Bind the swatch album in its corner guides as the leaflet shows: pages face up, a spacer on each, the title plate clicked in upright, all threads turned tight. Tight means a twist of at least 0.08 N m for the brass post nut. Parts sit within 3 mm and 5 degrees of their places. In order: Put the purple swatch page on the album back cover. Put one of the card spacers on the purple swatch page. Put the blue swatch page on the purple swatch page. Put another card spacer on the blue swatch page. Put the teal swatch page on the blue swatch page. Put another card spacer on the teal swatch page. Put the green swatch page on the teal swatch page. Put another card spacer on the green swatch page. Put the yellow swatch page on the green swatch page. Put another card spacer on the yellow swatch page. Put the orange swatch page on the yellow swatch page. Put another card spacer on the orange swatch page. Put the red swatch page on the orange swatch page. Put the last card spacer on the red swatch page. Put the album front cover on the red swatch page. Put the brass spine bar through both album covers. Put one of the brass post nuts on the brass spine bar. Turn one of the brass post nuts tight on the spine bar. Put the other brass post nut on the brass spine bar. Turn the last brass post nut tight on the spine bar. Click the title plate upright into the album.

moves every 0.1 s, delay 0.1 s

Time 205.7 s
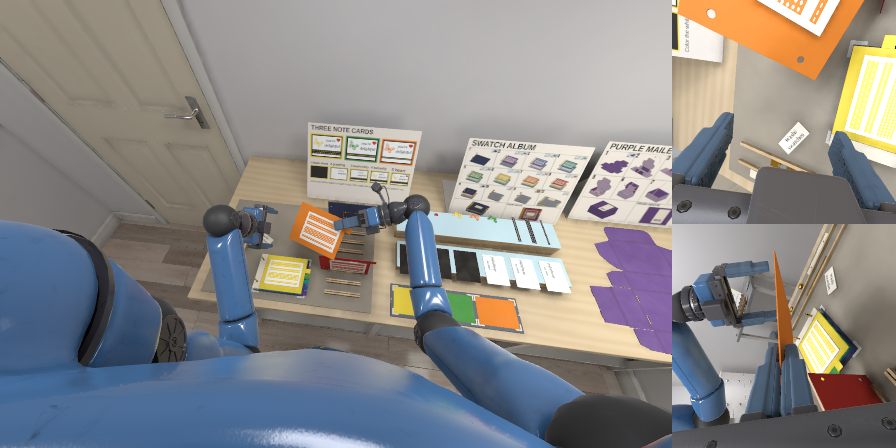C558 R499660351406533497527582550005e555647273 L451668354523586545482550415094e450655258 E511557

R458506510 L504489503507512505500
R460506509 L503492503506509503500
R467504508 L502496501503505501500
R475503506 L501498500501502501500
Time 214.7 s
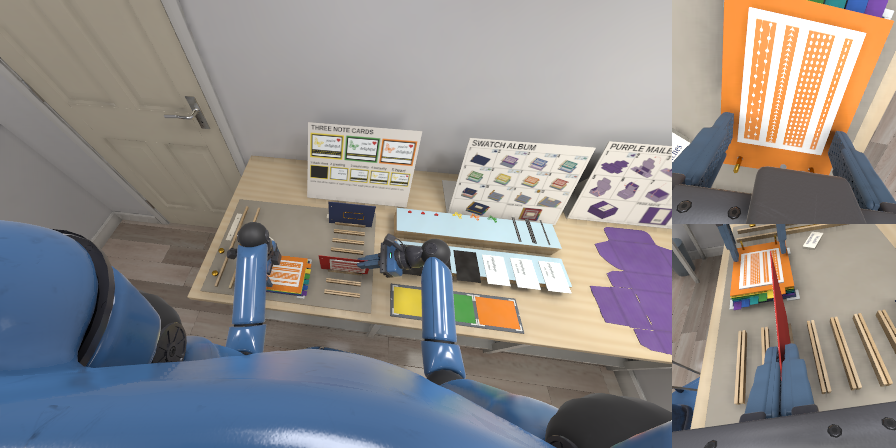C558 R520685331419558513513496599005e557655244 L447702333500600500488500401094e450655254 E511557

R500467500 L486491509500487500500
R500461500 L481497511500484500500
R500457501 L479500512500482500460
R500457501 L478500512500481500468
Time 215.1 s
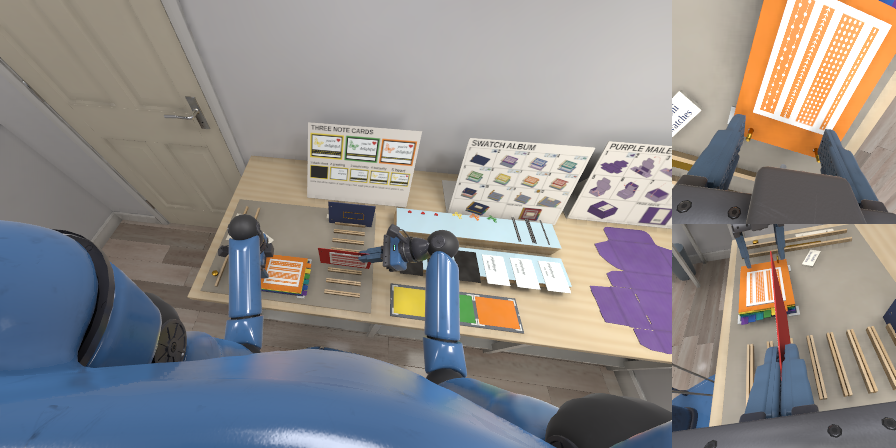C558 R520669331419558514514496599005e557654247 L440698337500600500510500400058e449655260 E511557

R500461500 L479500513500482501500
R500467500 L479500512500482501500
R500478500 L479500512500482500500
R500489500501501500500 L479499512500482500500
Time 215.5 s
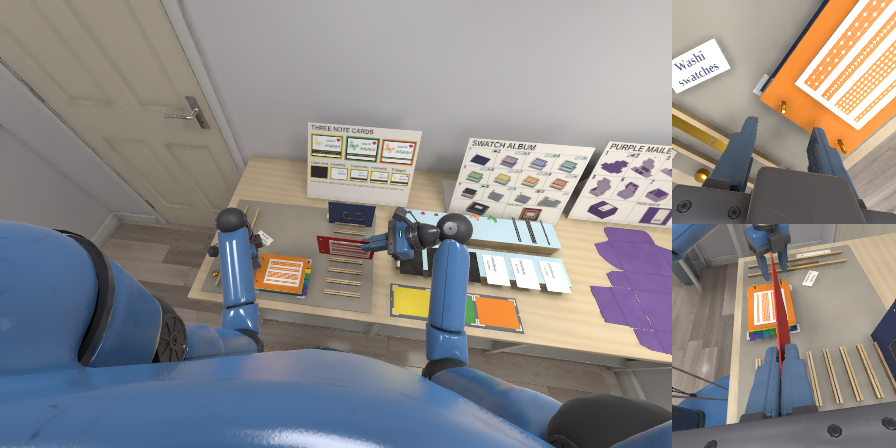C558 R520653331419558514514496599005e558653252 L430698343500600500538500407036e447655267 E511557

L479500512500482500500
L479500512500481500500
L479499512500481501500
L479500512500482501500
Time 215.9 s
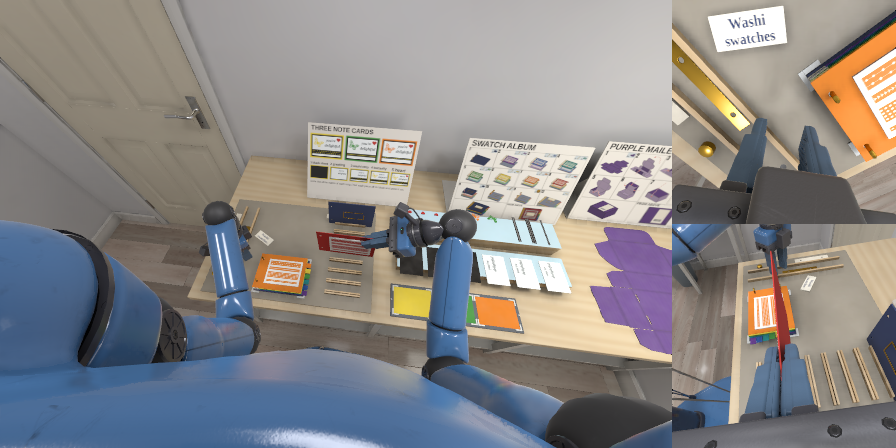C558 R520651331420558515514495599005e558654252 L422698348501600500560499420034e445654273 E511557

L479500512500482500500
L479499512500482500500
L478499512500482501500
L479500512501482501500
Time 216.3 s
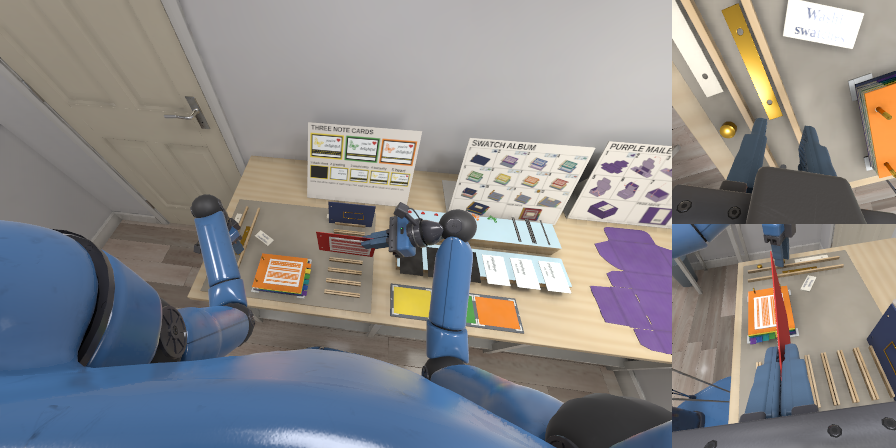C558 R520651331420558515515495599005e558654252 L412698353501600499580499440034e441652280 E511557

L479500512501482500500
L479501512500482500500
L480506511500482500500
L482511510500484500500
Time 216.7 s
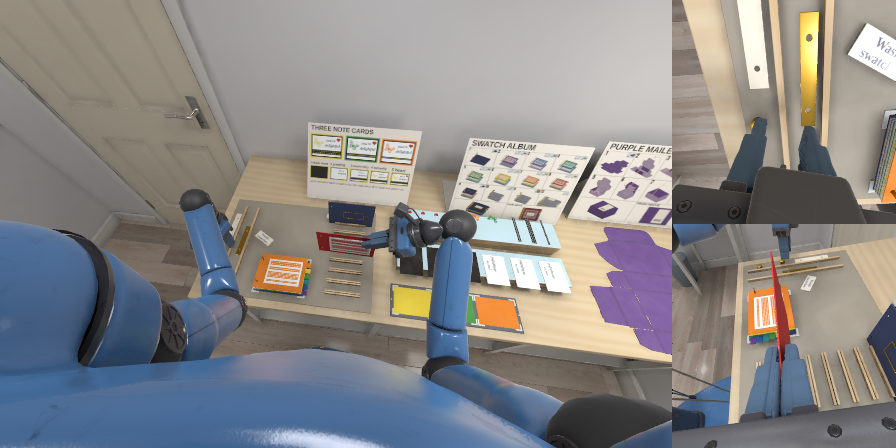C558 R520651331420558515515495599005e558654252 L403699359500600500594500465034e436649287 E511557

L485514509500487500500
L489513507501491501500
L494508503501495501500
L498503501
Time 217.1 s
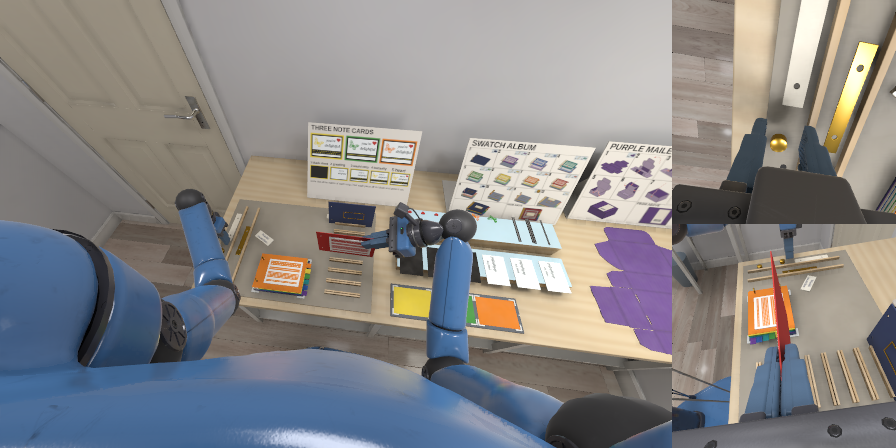C558 R520651331420558515515495599005e558654252 L396705363500600500599500485034e432646292 E511557

hold
hold
L500500499500500500466
hold
L500500500
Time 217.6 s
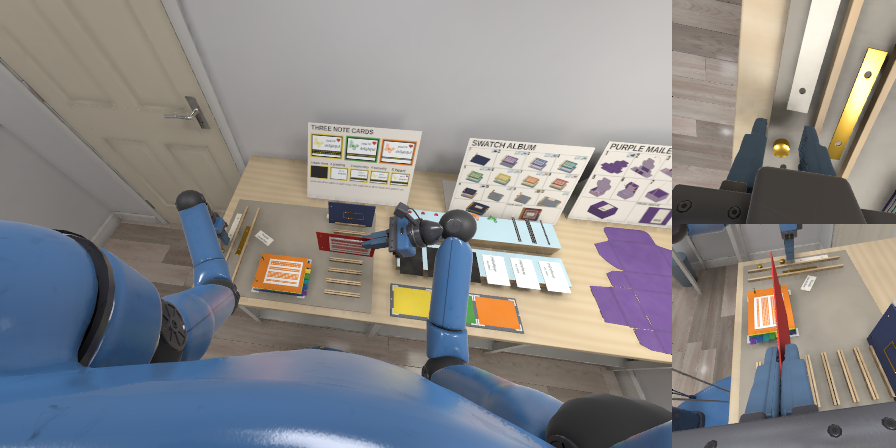C558 R520651331420558515515495599005e558654252 L396706363500600500599500486034e432646292 E511557

L500500500500501500500
L500501500
L500501500500501500500
L500501501
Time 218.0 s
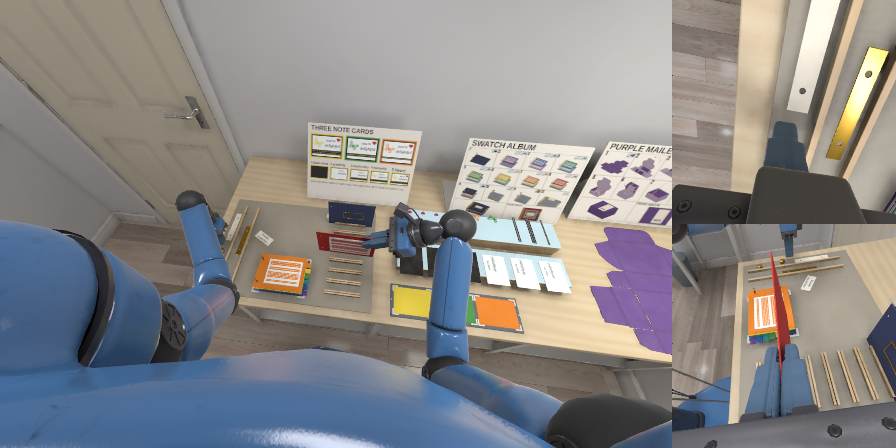C558 R520651331420558515515495599005e558654252 L396706363500600500599500485000e432646292 E511557

L500503501
L500507500
L500510500
L500509500
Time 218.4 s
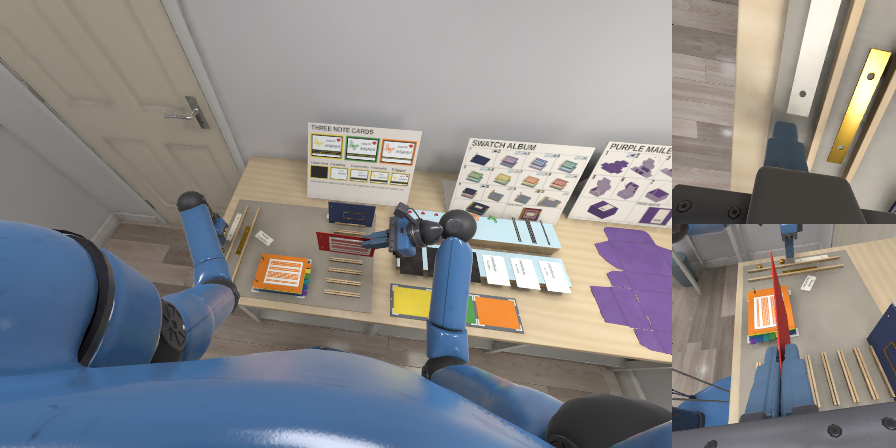C558 R520651331420558515515495599005e558654252 L396708363500600500599500485000e432646292 E511557

L500506501
L500503505
L500500509
L498499513
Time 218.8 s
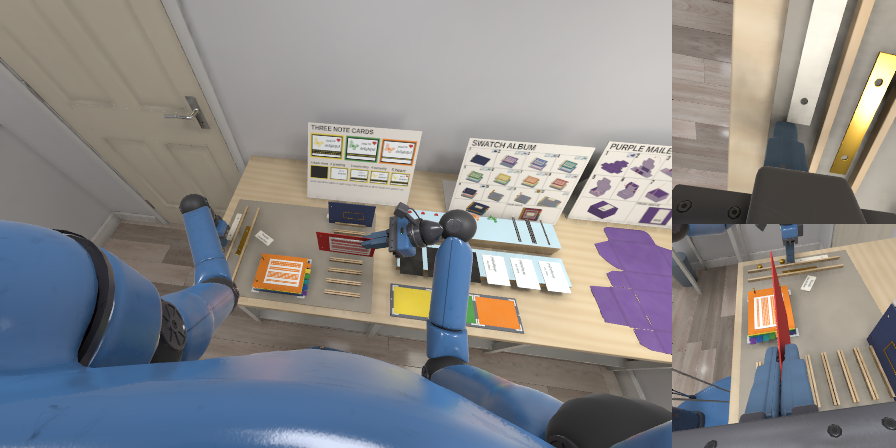C558 R520651331420558515515495599005e558654252 L396711365500600500599500485000e431645294 E511557

L498500515
L498499514
L498498511
L499495506
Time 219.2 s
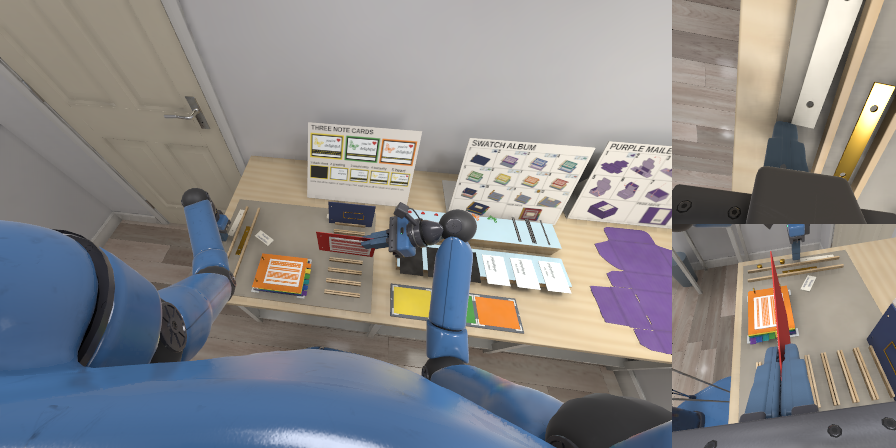C558 R520651331420558515515495599005e558654252 L395711371500600500599500485000e429641300 E511557

L500492502500501500500
R500499499 L501489502500502500500
L503487505500503500529
L507491509500504500500
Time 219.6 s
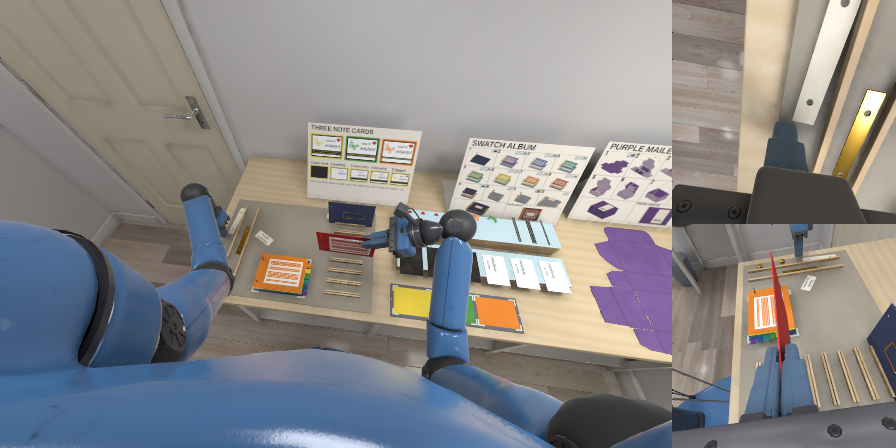C558 R520651331420558515515495599005e558654252 L395708373500600500599500483000e429641301 E511557

L509496513500506500500
L507499511500505500500
L504500507500503500500
hold
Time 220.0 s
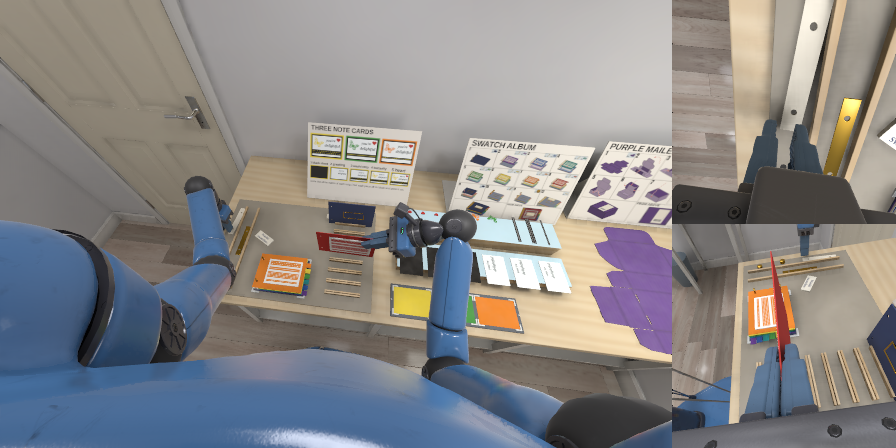C558 R520651331420558515515495599005e558654252 L398705377500600500597500476023e429639304 E511557

hold
hold
hold
L500494500
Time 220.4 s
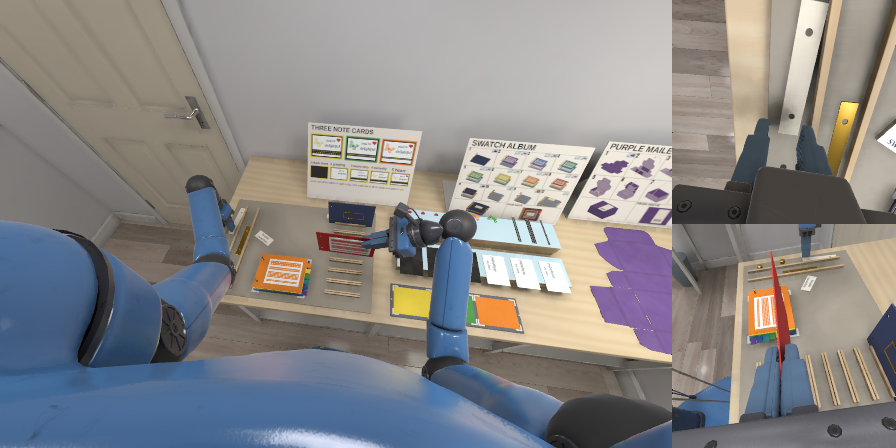C558 R520651331420558515515495599005e558654252 L398705378500600500597500475029e430639305 E511557

L501488502
L503485510
L505484520500500500505
L509489533500499500500
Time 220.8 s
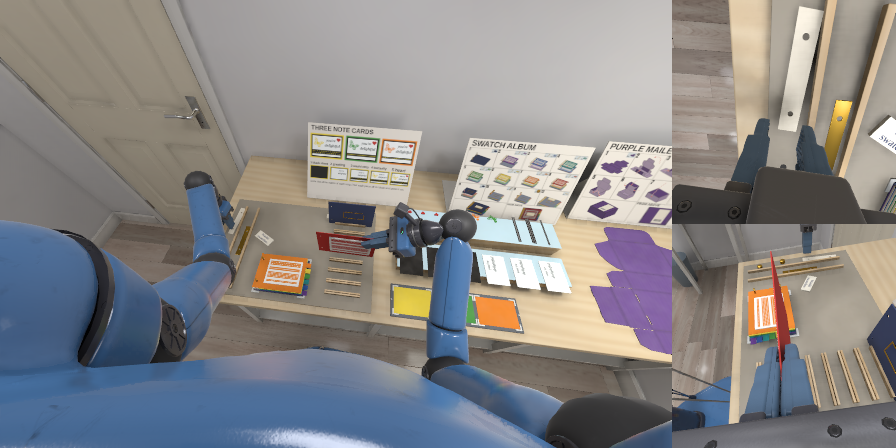C558 R520651331420558515514495599005e558654252 L399701380500600500597500475029e429638306 E511557

L511497543
L511502543504499499500
L509505537508499498500
L507509526512499497500
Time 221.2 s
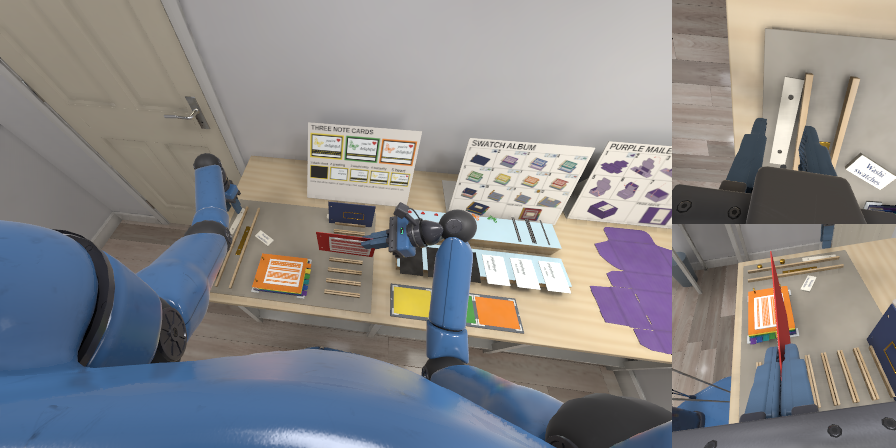C558 R520651331420558515515495599005e558654252 L403699396501600502597500476034e428625321 E511557

L505510518516500497500
L503510512516500497500
L501507509513500497500
L500505506508500498500
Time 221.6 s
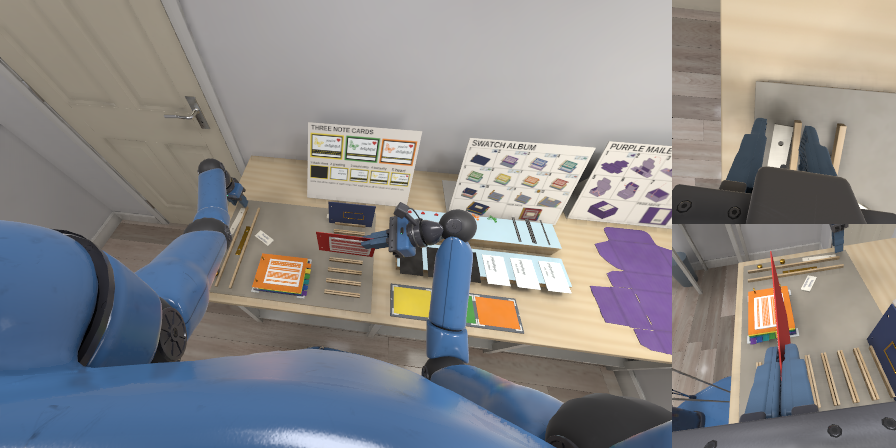C558 R520651331420558515514495599005e558654252 L406703406505597522597500477034e428626320 E511557

L500503503
L501501501501500500500
hold
hold
